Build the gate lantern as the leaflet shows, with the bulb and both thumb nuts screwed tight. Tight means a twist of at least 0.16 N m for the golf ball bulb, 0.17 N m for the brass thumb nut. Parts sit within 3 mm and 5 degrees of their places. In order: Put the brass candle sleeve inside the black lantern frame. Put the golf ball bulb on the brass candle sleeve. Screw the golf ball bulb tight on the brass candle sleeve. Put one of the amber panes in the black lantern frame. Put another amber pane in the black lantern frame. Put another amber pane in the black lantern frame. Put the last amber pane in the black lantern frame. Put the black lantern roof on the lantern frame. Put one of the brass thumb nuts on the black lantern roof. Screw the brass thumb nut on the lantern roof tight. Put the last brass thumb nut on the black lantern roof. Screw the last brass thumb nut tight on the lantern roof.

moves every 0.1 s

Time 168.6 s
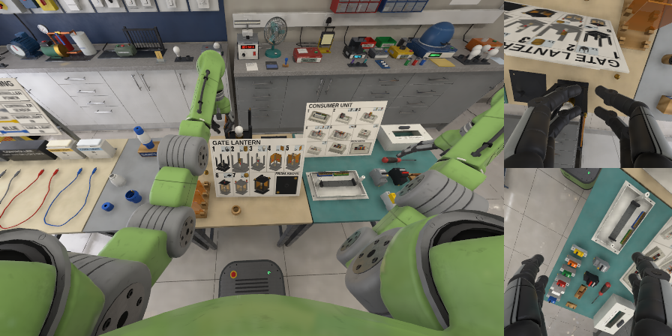C557 R646623330500600500444500583126t518426647i518574647m482574647r482426647e590583281 L466632385500600500401500484020t518518646i518482646m482482646r482518646e457586311 E498556

L488493491500494500500
L477484478501487500500
L467483466501479500500
L463489459500472500500
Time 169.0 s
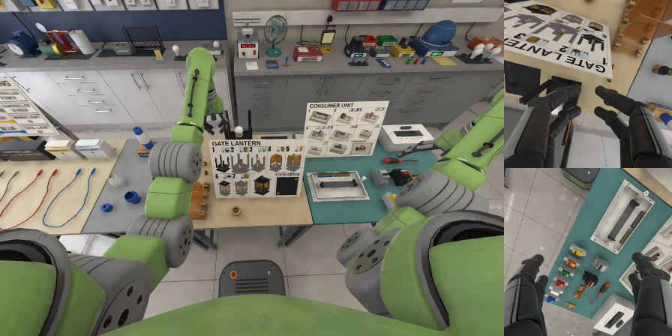C557 R646623329500600500444500583126t518426647i518574647m482574647r482426647e590582279 L458628378500600501405500468020t518518646i518482646m482482646r482518646e453586302 E498556

L461502457500466500500
L463513459499462499500e485514464
R499500501 L467524461499460499500
L471529462499460499500
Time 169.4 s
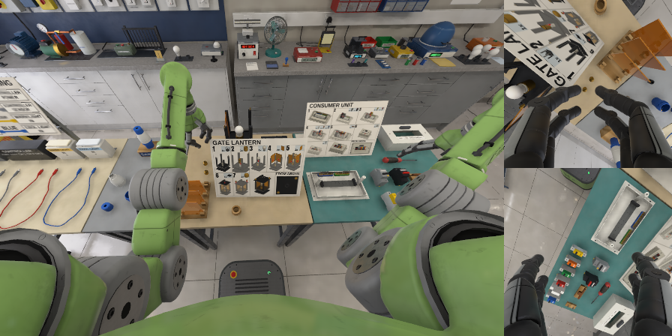C557 R646622329500600500444500583126t518426647i518574647m482574647r482426647e591582281 L444631362500600502434502425020t518518646i518482646m482482646r482518646e448591287 E498556

L474532460499460500500
L476532458499461500500
L477532457500465499500
L478531458500470499500
